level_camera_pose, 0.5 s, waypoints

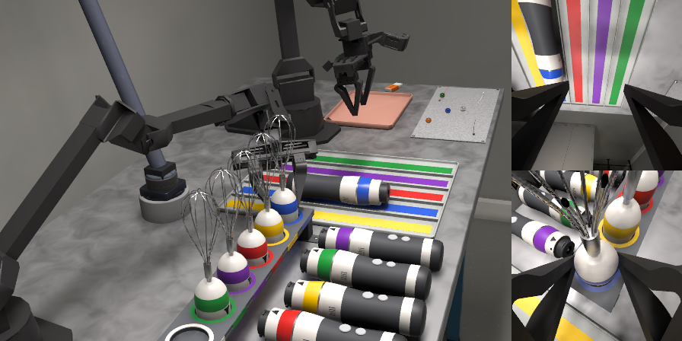R 7 507 969, 11 72 -68, -99 1 -14, 46. L 176 424 1212, 14 99 -7, 39 2 92, 66. Camera 588, -3 41 91, 100 8 0
R502627492511572432401501486046 L544606553514599493539502592066

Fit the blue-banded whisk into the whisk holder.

R502628492511572432401502486042 L544606553514599493539502592065
